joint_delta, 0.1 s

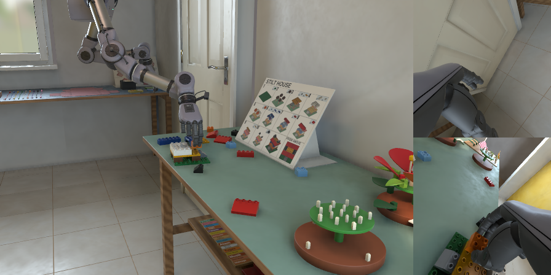R joints 11 28 53 -11 -58 85, 420 -636 75, 2 -1 -100, 11 -99 1, 25, tips 15 26 124, 22 66 125, 5 66 125, -12 42 56, -28 39 51. L joints -29 11 126 -4 -89 -1, 218 358 152, -47 26 -85, -88 -3 48, 96, tips 15 12 123, 26 -105 124, 5 -106 125, -16 -106 122, -39 -101 104. Torso joints 576. Base. Camera 297 -1880 428, 12 96 -26, 99 -13 0

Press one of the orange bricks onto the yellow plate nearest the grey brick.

R509493469489523507485t505536485i498480493m500481491r500499500l500500500 L500500500501499500500l500499499 B500500500
